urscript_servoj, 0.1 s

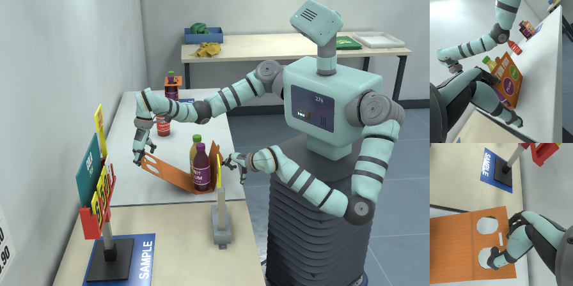R joints 62 35 -8 72 87 -128 43, 614 -280 130, -30 -11 -95, 90 30 -32, 30, tips 13 10 91, 13 69 91, 5 36 62. L joints 44 25 -43 115 75 -62 6, 399 -85 86, 8 -43 -90, -17 88 -44, 59, tips 13 10 103, 13 -86 105, 5 -36 62. Torso joints 221. Base. Camera 1177 826 823, -54 -70 -46, -79 62 -2
servoj([1.0846, 0.6128, -0.1480, 1.2558, 1.5222, -2.2340, 0.7540]) # right
rq_move(160) # right
set_thumb([0.013, 0.010, 0.091]) # right
set_index([0.013, 0.069, 0.091]) # right
set_middle([0.005, 0.036, 0.062]) # right
servoj([0.7673, 0.4420, -0.7427, 2.0064, 1.3128, -1.0892, 0.1027]) # left
rq_move(70) # left
set_thumb([0.013, 0.010, 0.103]) # left
set_index([0.013, -0.086, 0.105]) # left
set_middle([0.005, -0.036, 0.062]) # left
set_torso([0.221])
set_base([0.000, 0.000, 0.0000])

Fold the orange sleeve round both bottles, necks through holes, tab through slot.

servoj([1.0857, 0.6735, -0.1632, 1.4075, 1.7673, -2.4151, 0.8997]) # right
rq_move(161) # right
set_index([0.013, 0.068, 0.091]) # right
servoj([0.7731, 0.4197, -0.7401, 1.9381, 1.3281, -1.0393, 0.0227]) # left
rq_move(63) # left
set_thumb([0.014, 0.009, 0.103]) # left
set_index([0.012, -0.091, 0.103]) # left
set_middle([0.005, -0.037, 0.062]) # left
set_base([0.000, 0.000, 0.0002])
